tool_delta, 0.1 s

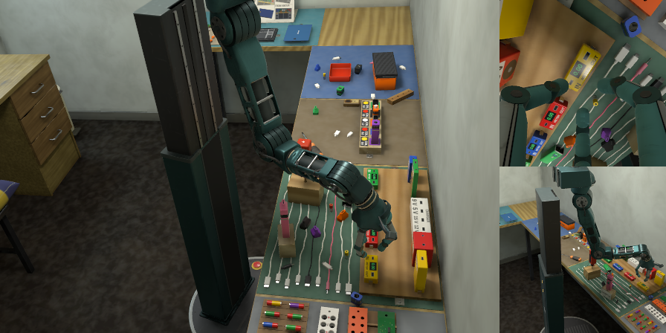R 213 1039 960, -1 100 -1, -98 0 19, 42, tips 0 -29 152, 25 15 153, -26 15 153. Base. Camera 1148, -6 61 79, 99 10 0

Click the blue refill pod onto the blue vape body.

R533507510500500517499t500500500i501500500m500500500 B500500500
